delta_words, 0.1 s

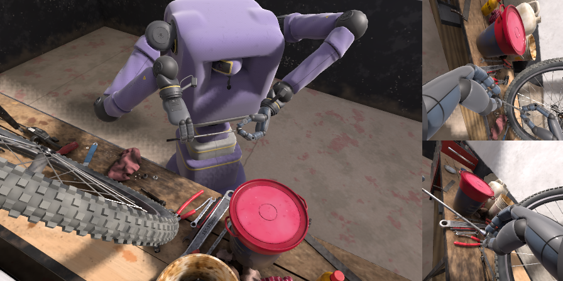R -39 536 546, 10 98 -17, 30 -19 -93, 10, tips 17 27 106, 26 52 106, 7 52 106. L 137 545 602, -94 0 -33, -23 -73 65, 8, tips 16 -26 106, 26 -49 107, 7 -49 107. Camera 757, 5 71 71, 100 -7 0

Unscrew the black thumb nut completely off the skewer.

R right 0 close 10t504534484i500475484m500485492 L right 5 down 1 away 1 tipaway 0 close 8t497490497i500507497m500504498
